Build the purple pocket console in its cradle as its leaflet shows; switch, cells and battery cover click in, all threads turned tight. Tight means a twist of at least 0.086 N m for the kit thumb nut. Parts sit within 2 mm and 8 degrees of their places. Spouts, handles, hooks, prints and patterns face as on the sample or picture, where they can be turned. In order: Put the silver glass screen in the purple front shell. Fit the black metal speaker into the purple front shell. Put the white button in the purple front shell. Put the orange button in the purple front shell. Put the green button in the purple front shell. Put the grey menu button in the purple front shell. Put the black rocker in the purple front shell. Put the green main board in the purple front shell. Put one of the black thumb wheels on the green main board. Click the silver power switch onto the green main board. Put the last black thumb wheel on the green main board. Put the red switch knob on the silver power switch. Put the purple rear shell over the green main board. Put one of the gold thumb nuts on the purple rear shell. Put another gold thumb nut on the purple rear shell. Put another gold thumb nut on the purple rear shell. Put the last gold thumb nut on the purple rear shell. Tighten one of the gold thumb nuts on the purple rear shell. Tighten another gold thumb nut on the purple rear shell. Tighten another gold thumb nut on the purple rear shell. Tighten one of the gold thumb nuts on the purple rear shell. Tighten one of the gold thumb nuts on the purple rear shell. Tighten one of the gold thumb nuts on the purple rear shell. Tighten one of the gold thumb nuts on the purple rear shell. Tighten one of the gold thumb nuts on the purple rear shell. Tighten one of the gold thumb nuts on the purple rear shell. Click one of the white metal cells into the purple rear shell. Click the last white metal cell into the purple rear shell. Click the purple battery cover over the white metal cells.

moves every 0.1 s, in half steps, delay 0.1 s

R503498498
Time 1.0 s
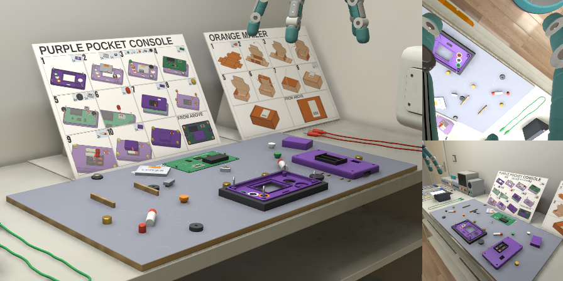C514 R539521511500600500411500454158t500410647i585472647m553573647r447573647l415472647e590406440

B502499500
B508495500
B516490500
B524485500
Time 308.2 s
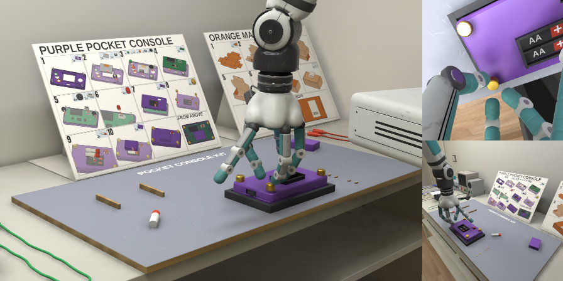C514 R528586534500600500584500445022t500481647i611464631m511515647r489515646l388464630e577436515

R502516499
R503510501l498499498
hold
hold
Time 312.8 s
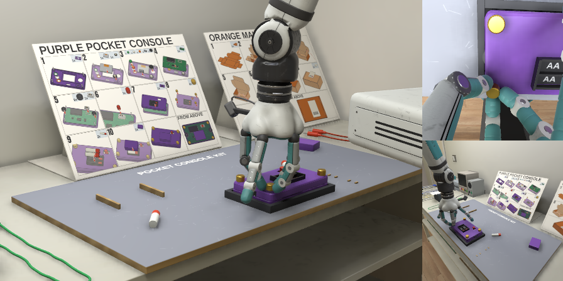C514 R528590534500600500599500486013t500487647i601467638m509512647r491512647l397467638e574438516

R503498501500484500500t500499500m501501500r499501500
R503498501500458500500t500499500
R502498499500424500500t500498500m502502500r499502500
R503498498500404500500t500496500m503503500r498504500
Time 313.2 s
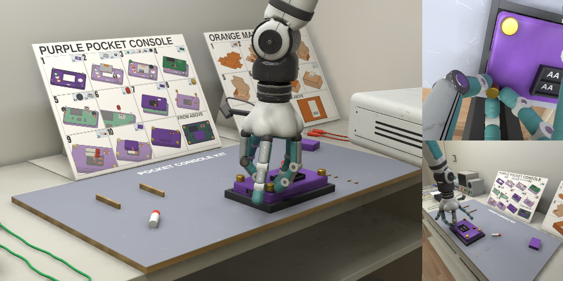C514 R528590534500600500599500511016t500485647i601467638m510513647r490513647l398467639e574438516

R504498500500398500500t500496500i501500499m502503500r498503500l498499498
R503498501500396500500i506498496m501501500r499502500l494498495
R500498500498396501500i508497494r500500499l495498496
R502498499498398501500i508497494m499500500r500499500l489496491
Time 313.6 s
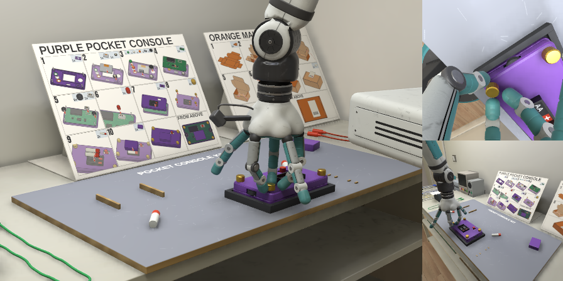C514 R528590534500600500564500577023t500481647i605466636m512516647r489516647l398467639e574438516

R503498501500398500500t500500499i506498495
R503498501500398500500l493498494
R502500499500398500500
R502500499500398500500i501500499l497499497
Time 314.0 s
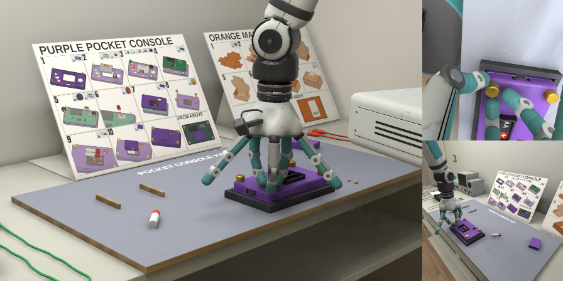C514 R528590534500600500493500600022t500481646i612464630m511516647r489515647l389464631e574438516

R502498499500396500500i501500499
R503498501500396500500
R503498501500398500500
R503498501500398500500
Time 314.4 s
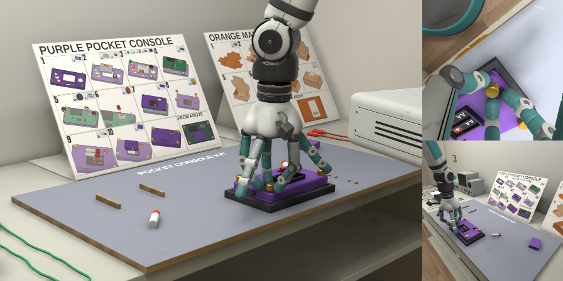C514 R528590534500600500425500566022t500481646i613463629m511516647r489515647l389464630e574438516

R502498499500398500500
R502498499500398500500
R502498499500398500500
R503498501500398500500
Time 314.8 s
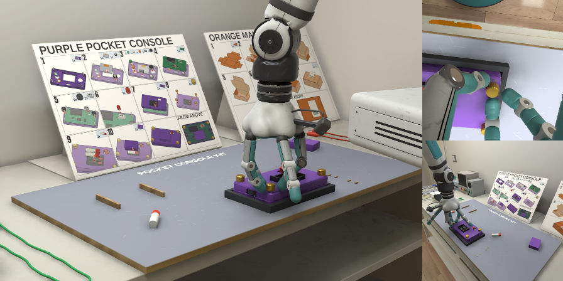C514 R528590534500600500400500496022t500481646i613463629m511516647r489515647l389464631e574438516

R503500501500398500500
R502500499500396500500
R502498499500396500500
R502498499500398500500
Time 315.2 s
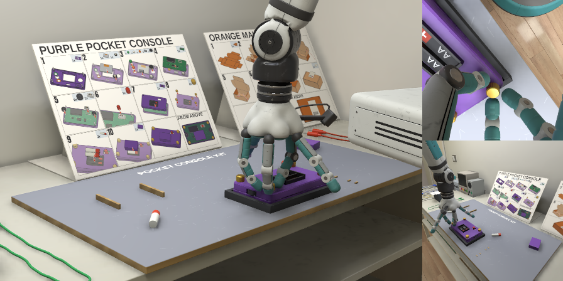C514 R528590534500600500432500427022t500481646i613463629m511516647r489515647l389464631e574438516

R503498501500398500500
R503498501500398500500
R503498501500398500500
R502498499500398500500
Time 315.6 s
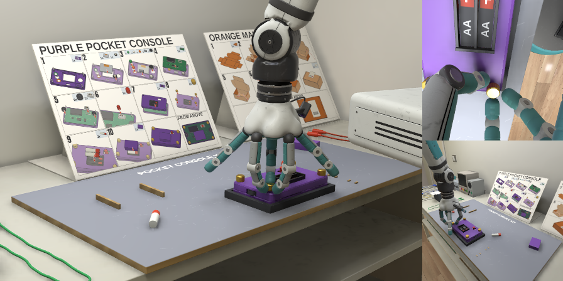C514 R528590534500600500501500400022t500481646i613463629m511516647r489515647l389464631e574438516

R502498499500398500500
R503498498500396500500
R504498500498400501500
R503498501498432501500
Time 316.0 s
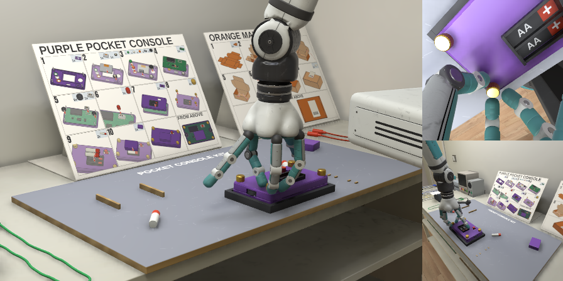C514 R528590534500600500571500429022t500481646i613463629m511516647r489515647l389464631e574438516

R503498501501472502500
R502500499
hold
Rm499498500r501499500
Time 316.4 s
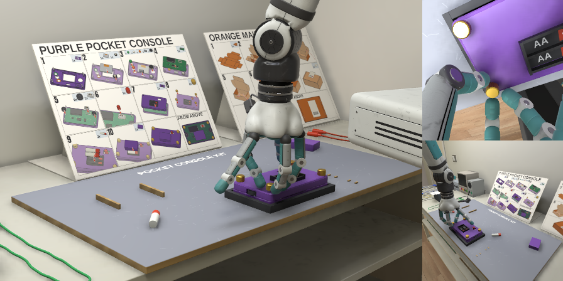C514 R528590534500600500584500446022t500481646i613463629m511516647r489515647l389464631e574438516

R501498502500502500500t500504501m497495500r503496500
R503498501500504500500
R502498499500510500500t500505500m496495499r504496500
R502498499500518500500t500506499m496495499r504495499
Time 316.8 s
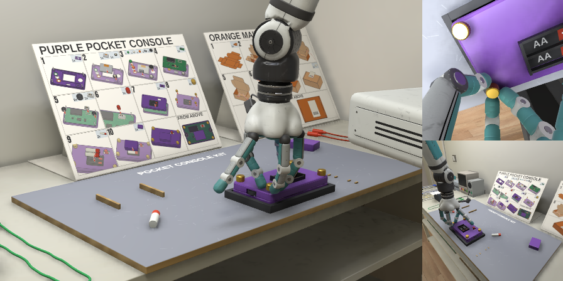C514 R528590534500600500583500444015t500484647i613463629m509512647r491512647l389464631e574438516

R503498501500546500500t500506499m499499499r501499499
R503498501500580500500t500503498i499500501m498497498r502497498l499500499
R502498499500598500500t500503497i495501504m497497497r502496497l501501501
R502498499500602500500i494502505l503501502
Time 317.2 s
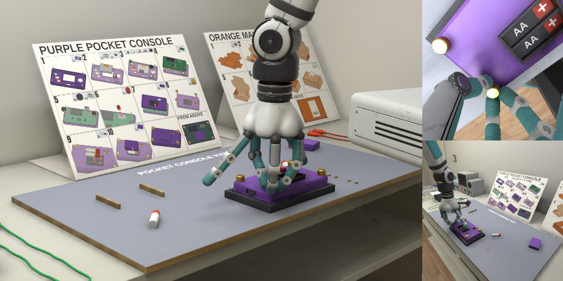C514 R528590534500600500551500414012t500487647i612463629m509511647r492512647l389464631e574438516

R502498499500604500500i494502505m496497498l503501502
R503498501500604500500i495502504m496498498r502497498
R503498501500602500500i495502504l499500499
R503498501500602500500
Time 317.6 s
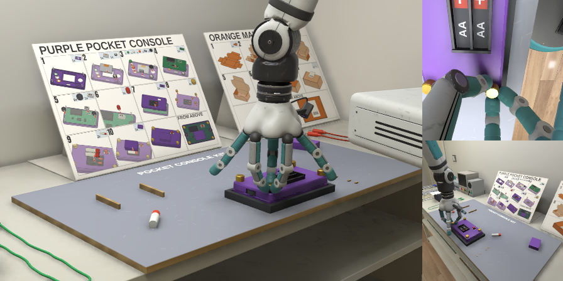C514 R528590534500600500477500403012t500486646i606466635m509510647r492511647l396466637e574438516

R502498499500602500500
R502498499500602500500
R502498499500604500500
R503498501500604500500
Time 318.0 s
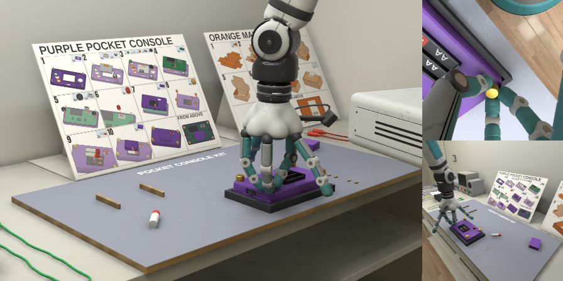C514 R528590534500600500416500446012t500486646i603467637m508510647r492511647l397467637e574438516

R503498501500602500500
R502496499500602500500
R502496499500602500500
R503498501501602502500
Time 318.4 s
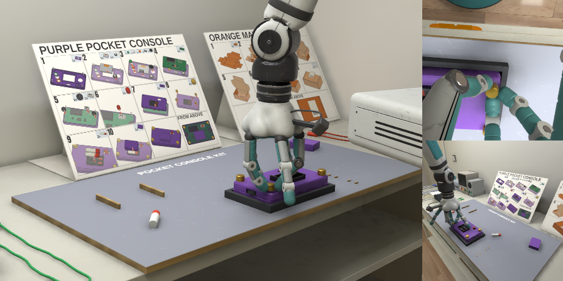C514 R528590534500600500402500520012t500486646i603467637m508510647r492511647l397467637e574438516

R503498501501604502500
R503498498500604500500
R502498499500602500500
R502498499500602500500
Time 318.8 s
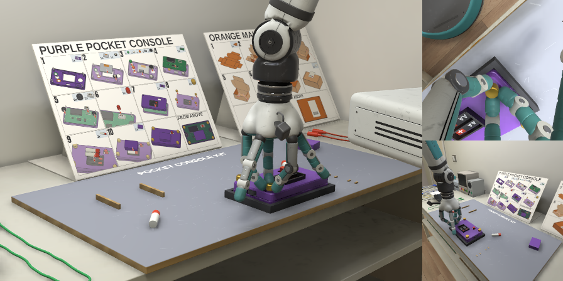C514 R528590534500600500444500583012t500486646i603467637m508510647r492511647l397467637e574438516

R503496501500602500500
R503496501500602500500
R502498499500604500500
R502498499500604500500
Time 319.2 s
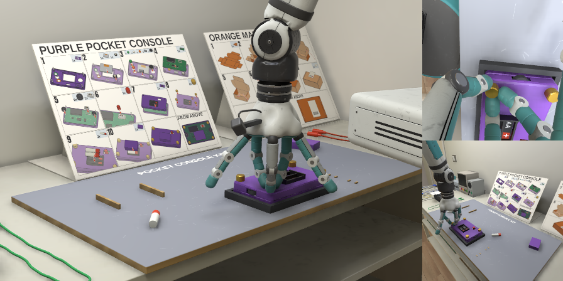C514 R528590534500600500517500599012t500486646i603467637m508510647r492511647l397467637e574438516

R502498499501602502500
R503498501501602502500
R504496500500602500500
R503496498500602500500t500503499i499500501m495499498
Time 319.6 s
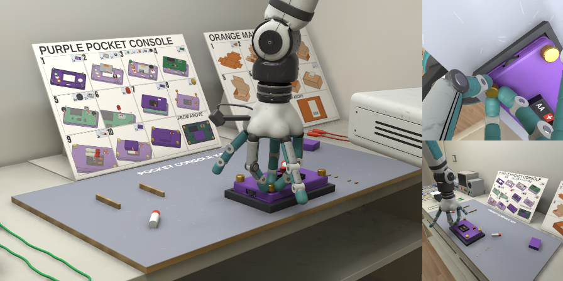C514 R528590534500600500575500566012t500486646i603467637m508510647r492511647l397467637e574438516

R502498499500604500500
R502498499500598500500
R503498501500564500500
R503498501500524500500
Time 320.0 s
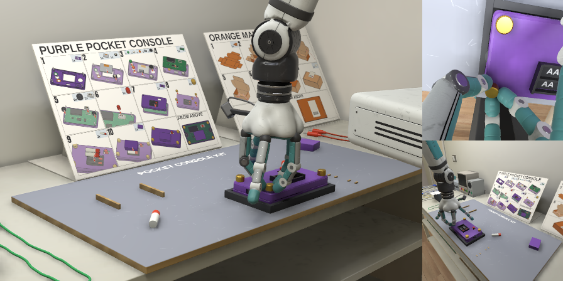C514 R528590534500600500600500491012t500486647i602467638m507511647r491511647l397467637e574438516

hold
Rm498497498
Rm498498499l497499498
R502496499t500501500m499499500r501499500l499500499
R502496499500496500500t500499500m500501500r500501500l499500500
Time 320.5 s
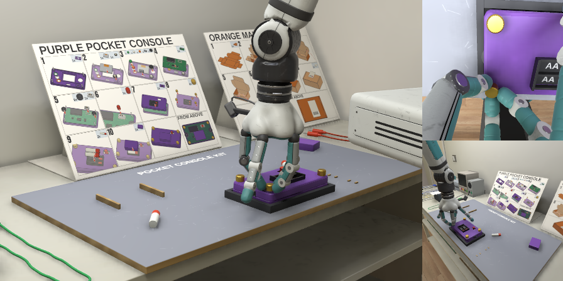C514 R528590534500600500599500486012t500486647i602467638m507511647r491511647l396466637e574438516

R502498499500490500500
R502498499501480502500m500501499r499501499l502500501
R502498499501450502500t500499500l501500501
R502498499500418500500t500497500m502503500r498502500
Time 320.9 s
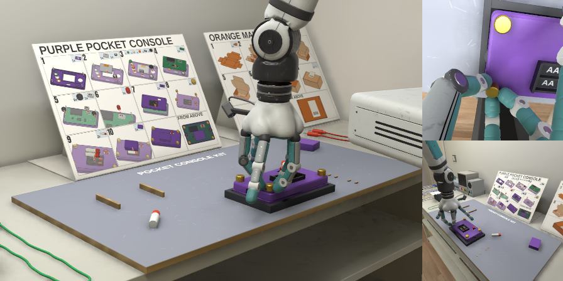C514 R528590534500600500600500499014t500485647i602467638m508512647r490512647l398467639e574438516

R503498501500402500500t500496500r498503500
R503498501500398500500
R503498501500396500500i504499497m502502500l495498496
R502500499500396500500i507498494m501501500l494498495
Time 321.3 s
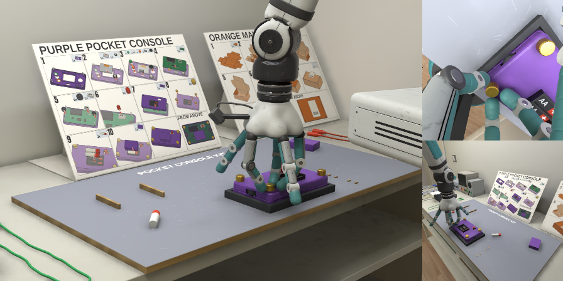C514 R528590534500600500582500558021t500481647i602467638m510515647r489515646l398467638e574438516

R502500499500398500500i509497493m501500500l492497493
R502498499500398500500i507498494l493498494
R503498501500398500500i505498496l494498494
R503498501500398500500l496499496
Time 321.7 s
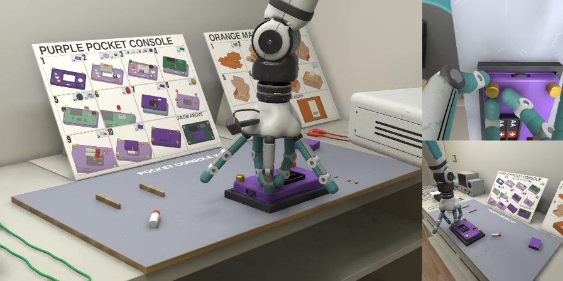C514 R528590534500600500508500600022t500481647i611464631m511515647r488515646l391464632e574438516

R503498501500398500500l497499497
R502498499500398500500l498499498
R502498499500396500500
R502498499500396500500l496499496
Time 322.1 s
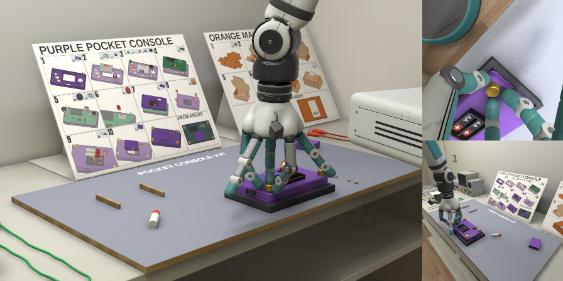C514 R528590534500600500444500583022t500481647i613463629m511515647r488515646l390464632e574438516

R503498501500398500500
R503498501500398500500
R502500499500398500500
R502500499500398500500
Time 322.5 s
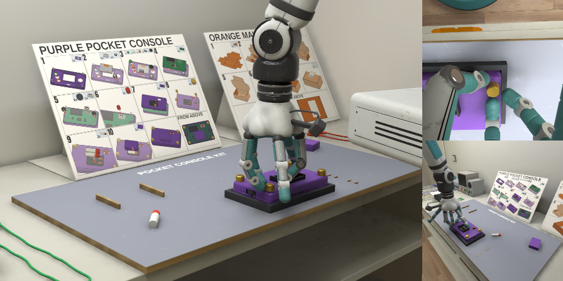C514 R528590534500600500401500511022t500481647i613463629m511515647r488515646l390464632e574438516

R502498499500398500500
R503498501500398500500
R503498501500396500500
R503498501500396500500
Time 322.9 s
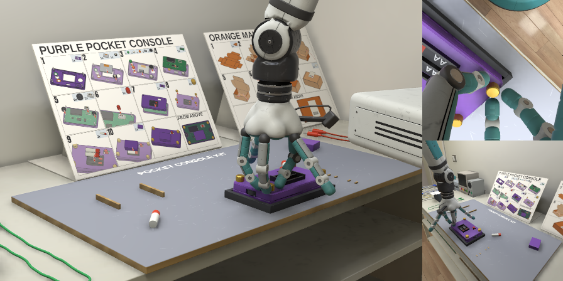C514 R528590534500600500421500439022t500481647i613463629m511515647r488515646l390464632e574438516

R502498499500398500500
R502498499500398500500
R502498499500398500500
R503498501500398500500
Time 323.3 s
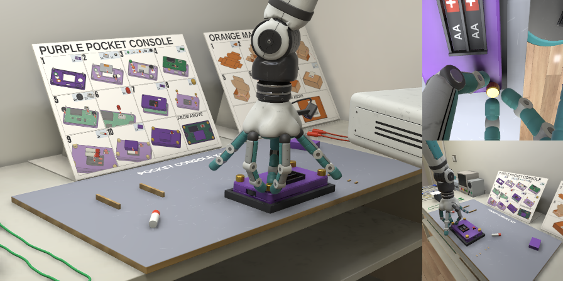C514 R528590534500600500486500401022t500481647i613463629m511515647r488515646l390464632e574438516

R503498501501398502500
R502500499501398502500
R503498498500396500500
R503498501500404500500
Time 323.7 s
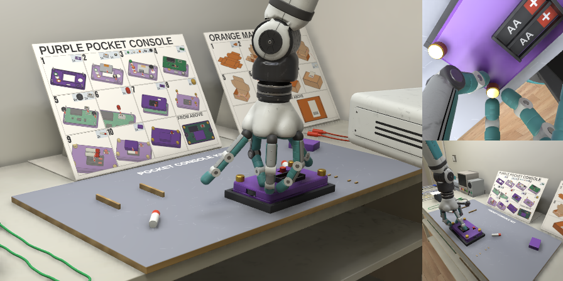C514 R528590534500600500559500419022t500481647i613463629m511515647r488515646l390464632e574438516

R503498501500440500500
hold
hold
hold
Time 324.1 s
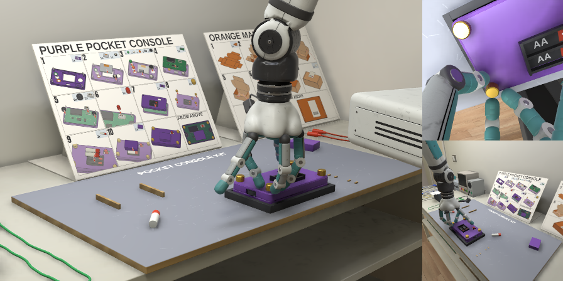C514 R528590534500600500584500446022t500481647i613463629m511515647r488515646l390464632e574438516

Rt500504500m498497500r502498500l498499497
R502498499498504501500t500506500m497495500r503496500
R502498499498512501500
R503498501500522500500t500506500m497495500r503496500
R503498501500552500500t500501499m499499499r503496500
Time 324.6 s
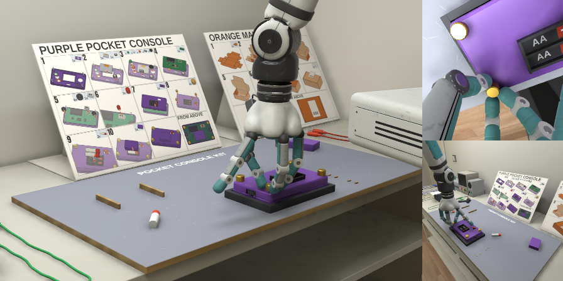C514 R528590534500600499580500440014t500485647i613463629m509512647r491512647l391465633e574438516

R502500499500584500500t500503498m498498498r501499499
R502500499500600500500t500505497i498501502m497497497r502497497l498499498
R502498499500602500500t500505498i497501503l499500500
R503498501500604500500t500504498i496502504l501500500
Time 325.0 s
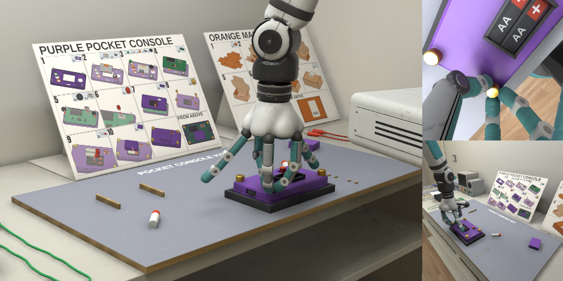C514 R528590534500600500531500405012t500486647i612464630m509511647r492512646l392465633e574438516

R503498501500604500500i496501503r501498499l501500501
R502498499500602500500i497501503l503501502
R502498499500602500500l505502504
R502498499500602500500i497501503l501501501
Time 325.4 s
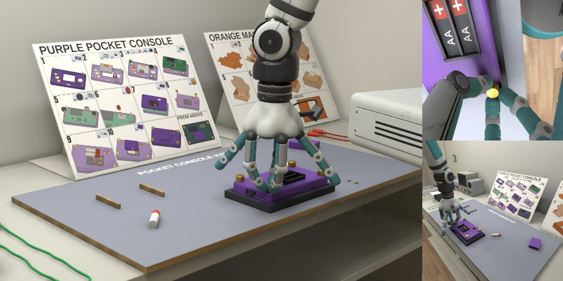C514 R528590534500600500455500410012t500487647i607465634m509511647r491512646l393465635e574438516

R503498501500602500500i498501502l498499498
R503498501500604500500i499500500
R502498499500604500500
R502498499500602500500
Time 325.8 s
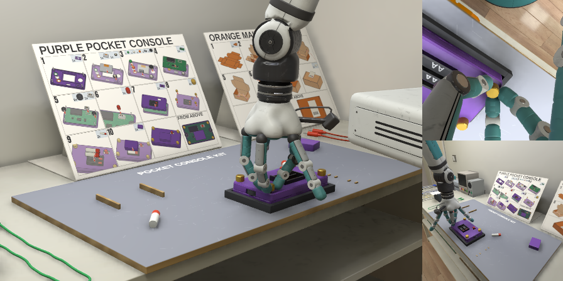C514 R528590534500600500409500458012t500487647i605466636m509511647r491512646l397466638e574438516

R503498501500602500500
R503498501500602500500
R502498499500604500500
R502498499500604500500m496498498r502497498
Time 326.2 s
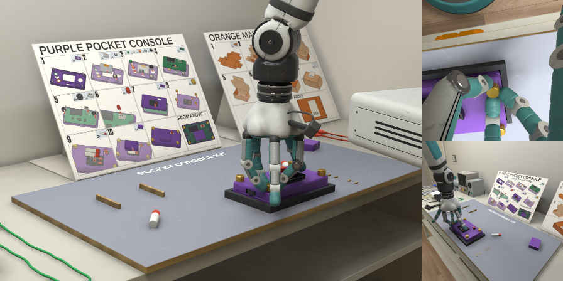C514 R528590534500600500409500542012t500487647i602467638m509511647r491512646l398466638e574438516

R503498501498602501500
R503498501498602501500
R503498501500602500500
R502498499500602500500
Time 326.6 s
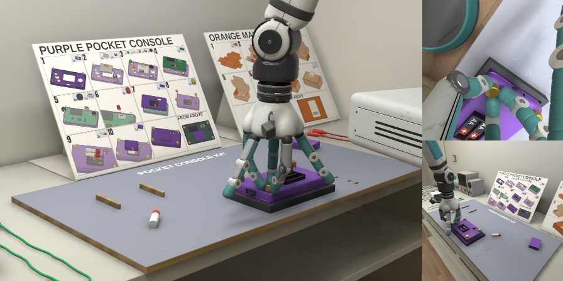C514 R528590534500600500455500590012t500487647i602467638m508511647r492512646l398466638e574438516

R502498499500604500500
R503496501500604500500
R503498501500602500500
R502498499500602500500
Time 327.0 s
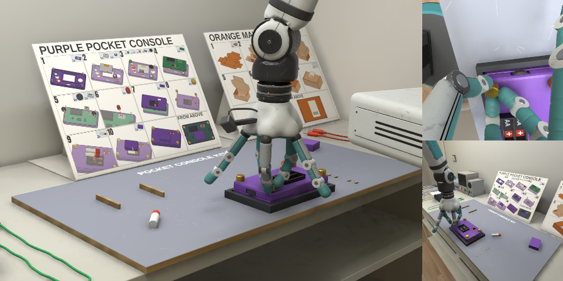C514 R528590534500600500531500595012t500487647i602467638m508511647r491512646l398466638e574438516

R502498499500602500500
R502498499500602500500
R503498501500604500500
R502496499500604500500
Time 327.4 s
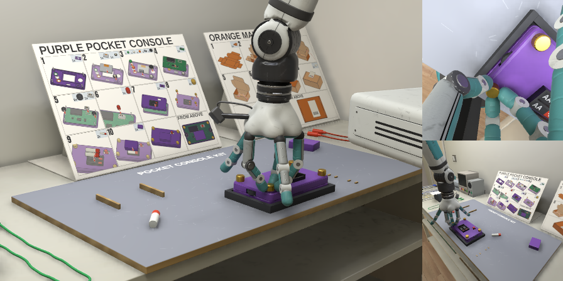C514 R528590534500600500588500547012t500487647i602467638m508511647r491512646l398466638e574438516

R503496498500592500500
R503498498500554500500
R503498501500520500500
hold
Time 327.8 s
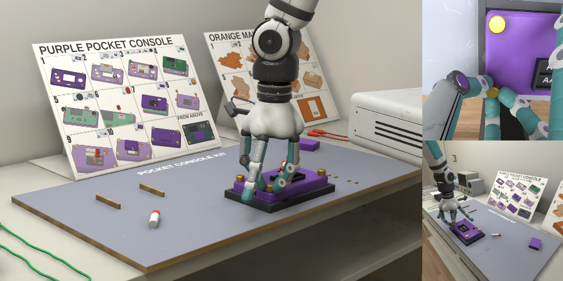C514 R528590534500600499599500486012t500487647i602467638m508511647r491512646l398466638e574438516

hold
R502498499500496500500t500502499i503499498m498498499r501498499l497499498
R502498499500494500500t500501500i501500499m499499500r500499500l499500499
R502498499500490500500t500499500i501500500m500501500r500501500l499500500
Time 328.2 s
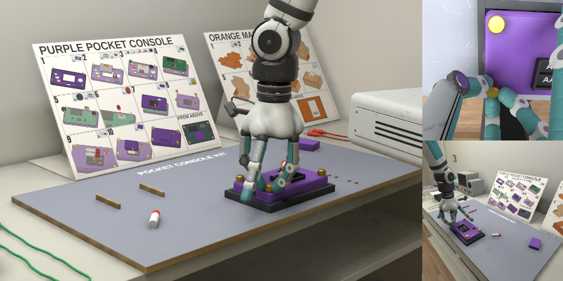C514 R528590534500600499599500487012t500487647i602466638m508512647r491512646l397466638e574438516

R502498499501478502500r500501500
R502498499501446502500t500499500i499500501m501501500r499501500
R504498500500416500500t500499500i499500501m501501500r499501500l500499500
R503498501500400500500t500496500m502503500r498503500l502500502
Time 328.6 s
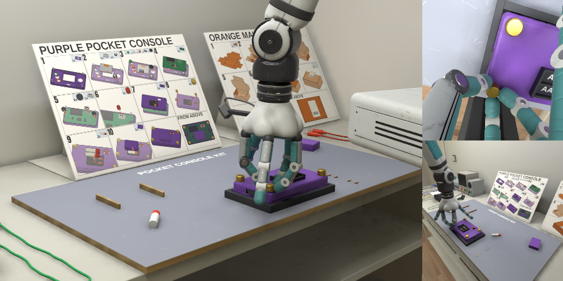C514 R528590534500600500600500508015t500485647i602467638m509513647r490513647l398467638e574438516

R503498501500398500500l502501502
R502498499500398500500t500497500i502499499m502502500r499501500l499500499
R502498499500398500500i507498495l493498495
R502498499500396500500i509498493l491497493
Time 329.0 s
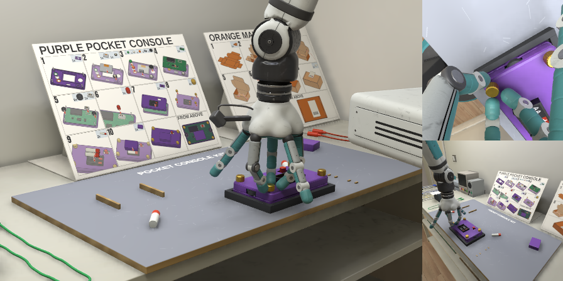C514 R528590534500600500560500580021t500481647i602466638m511515647r489515647l399467639e574438516

R503498501500396500500i506498495l492498493
R503498501500398500500i504499496l496499496
R503500501500398500500i504499496l495499495
R502500499498398501500i504499496r500501500
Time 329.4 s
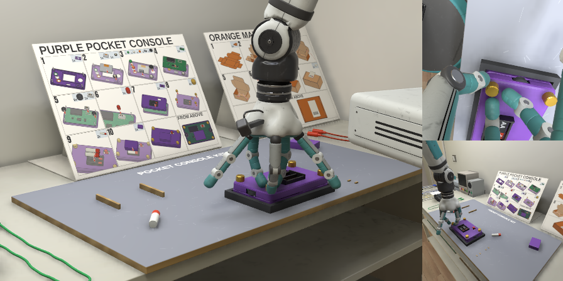C514 R528590534500600500487500599022t500481647i609465633m511515647r489515647l392465633e574438516

R502498499498398501500
R503498501500398500500
R503498501500396500500
R502498499500396500500
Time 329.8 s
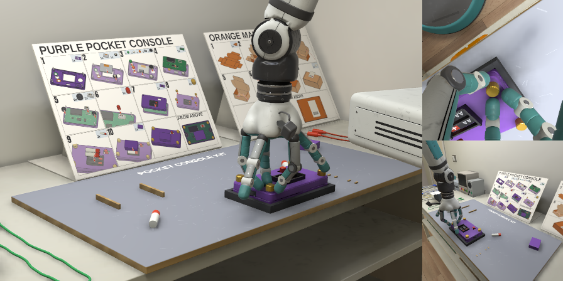C514 R528590534500600500422500562022t500481647i612464629m511515647r489516647l388464629e574438516

R502498499501398502500
R502498499501398502500
R503498501500398500500
R503498501500398500500
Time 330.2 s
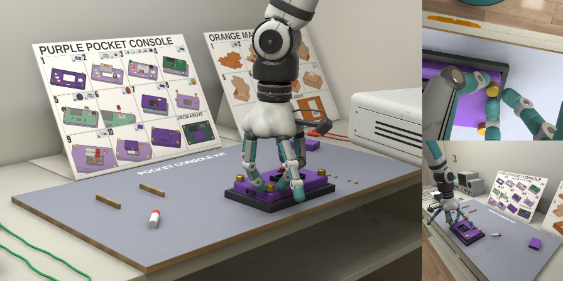C514 R528590534500600500401500490022t500481647i613464629m511515647r489516647l388464629e574438516

R502500499500398500500
R502498499500398500500
R502498499500396500500
R503498501500396500500
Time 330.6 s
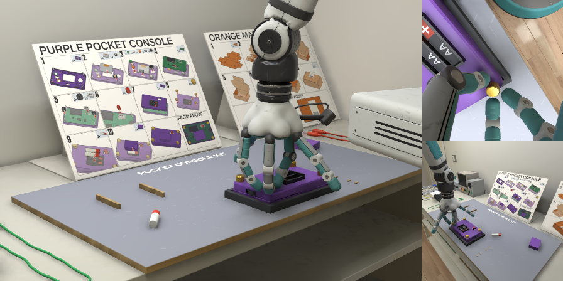C514 R528590534500600500435500424022t500481647i613464629m511515647r489516647l388464629e574438516

R504498500501398502500
R503498501501398502500
R502498499500398500500
R502500499500398500500
